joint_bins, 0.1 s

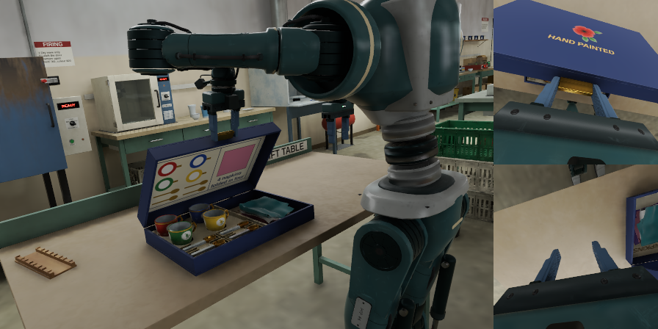R joints 105 61 -119 133 -96 74 -103, 325 -226 215, 1 0 -100, 9 100 0, 60. L joints 99 50 -96 118 -92 85 66, 423 182 296, 15 -1 -99, -5 -100 0, 60. Torso joints 502. Base. Camera -359 799 449, 73 -64 -24, -68 -73 -10

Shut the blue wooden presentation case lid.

128 128 128 128 128 128 128 140 126 130 127 133 125 127 132 125 128 128 128 128
